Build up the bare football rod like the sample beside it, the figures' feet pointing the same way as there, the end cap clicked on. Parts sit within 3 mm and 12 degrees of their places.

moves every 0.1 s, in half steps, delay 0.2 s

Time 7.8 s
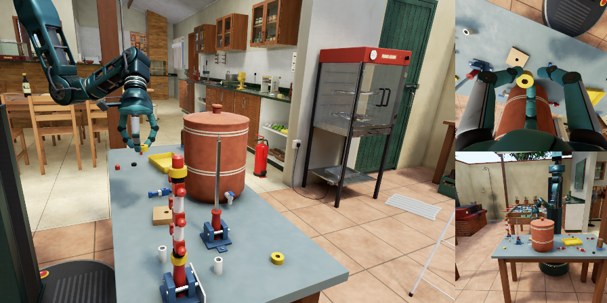C517 R437551436500600500479500598030t500475653i518510651m479512652e375518470

R552444413500506500500t500502499m503499499
R551444411498506500500i501501500
R551446411498506498500m502499500
R548446414498506498500t500503499i499500500m504498499
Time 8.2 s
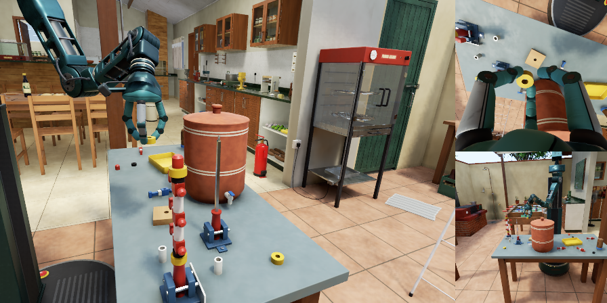C517 R449538415500600500484500599031t500475652i519511651m478513652e391509459

R543452426498506500500t500504499i498499499m505497498
R537460437498504500500
R530468449500504500500t500503499
R524472456i500500501m504498499
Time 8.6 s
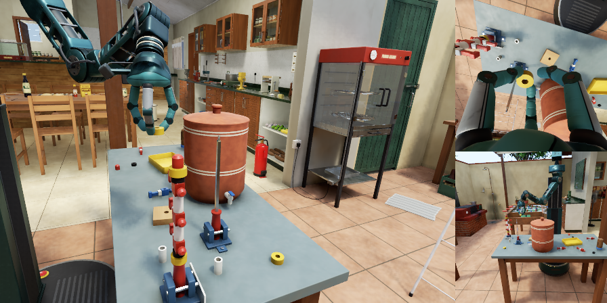C517 R458529400500600500487500599029t500476652i518510651m479512652e402497449

R516482475t500502499i501501501m503499499
hold
Ri501501500m503499499
Rt500502500m502499500
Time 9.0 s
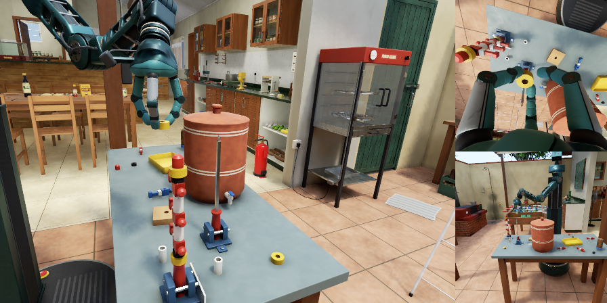C517 R461526396500600500488500599030t500475652i518510651m478512652e405491444

hold
Rm503499499
B504500500
Rm503499499 B516500501
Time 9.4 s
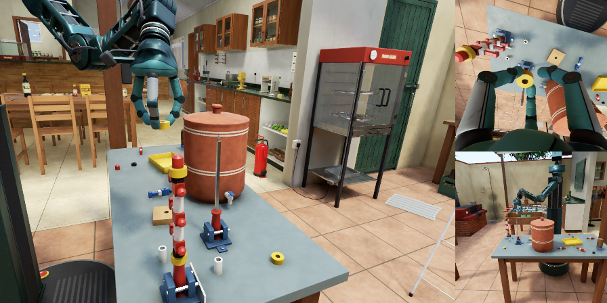C517 R461526396500600500488500599031t500475653i519511651m478513653e405491444

Rt500501499i501501500m502500499 B532500503
B546500504
B555500505
Rt500502499m503499499 B557500505
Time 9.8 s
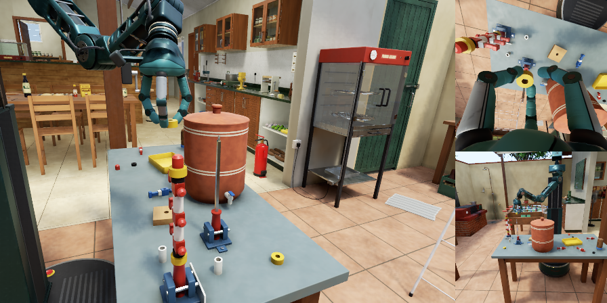C517 R470525400501600500488500599032t500475653i520511651m478513652e415491449

Rt500505499i496498499m506497498 B552500505
Rt500506498i495497498m508496497 B540500504
Ri495497498m508496497 B523500502
Rt500504499i499499500m506498498
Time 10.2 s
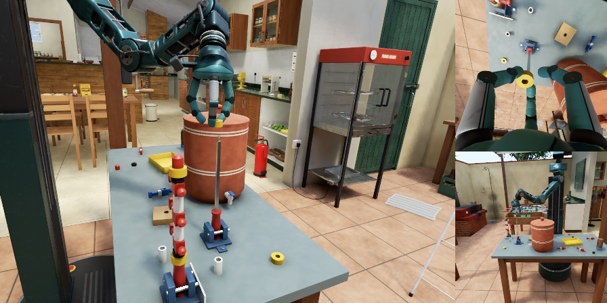C517 R493526412499600500486500599029t500476652i517510651m479512652e435491459

Rt500503499i502501501m504498499
Rt500502499m503499499
Rt500502499i503502501m503499499
Rm503499499
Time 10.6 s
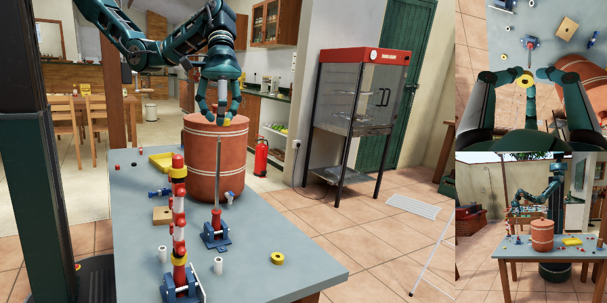C517 R493525412500600500486500599029t500476652i517510651m478512652e437491459

Rt500501500i502501501m502500499
Rm503500499
Rm503499499
Rt500502499m503499499
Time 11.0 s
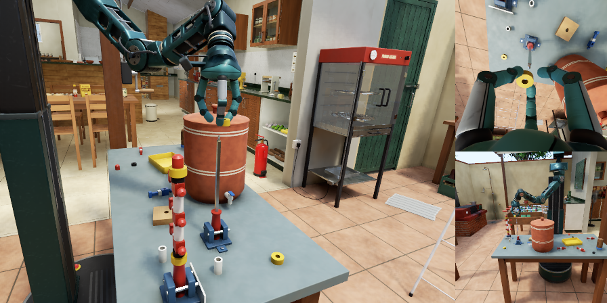C517 R494526412500600500486500599031t500475653i519511652m478513652e437491459

Rm502500499
hold
Rm503499499
R498500500t500503499i499499499m505498499
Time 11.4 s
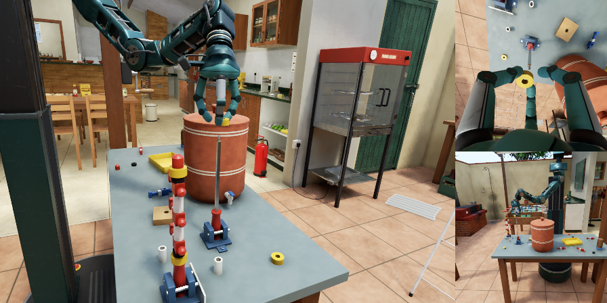C517 R493526412500600500486500599032t500475652i519511652m478513652e437491459

Rt500504499i497499499m506497498
Rm506498498
Rm505498499
Rt500503499i501500500m504499499
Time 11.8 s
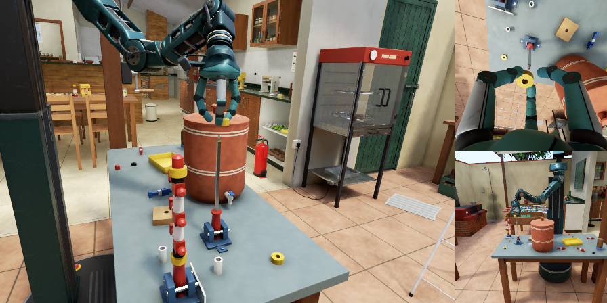C517 R493526412500600500486500599029t500476652i517510651m479512652e437491459

Rt500502499m503499499
Ri502501501m503499499
R500500500t500501500i502501501m503500499
Rm502500499
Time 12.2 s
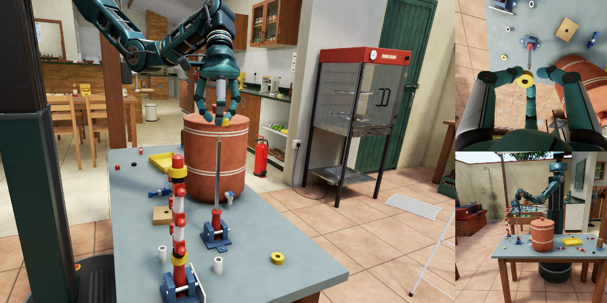C517 R493526412500600500486500599030t500475652i518510651m478512652e437491459

hold
Ri501501500
R500502500
R493512502m502500500
